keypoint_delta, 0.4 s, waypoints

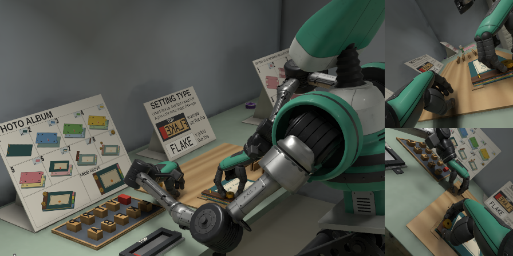R 110 701 1562, -1 100 1, -93 -1 38, 24, tips 16 27 124, 24 66 125, 6 66 125, -10 43 56, -22 42 51. L -41 717 1623, 33 86 40, -27 49 -83, 12, tips 15 -34 124, 21 -61 126, 4 -61 125, -12 -61 122, -28 -64 109. Base. Camera 1522, 0 31 95, 100 0 0

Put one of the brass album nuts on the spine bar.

R501500504506501535493500459t500497500i500504500m500505500r500497507l501498507 L500508501494510481505491514t496520503i500500500m500500500l500500500 B500500500
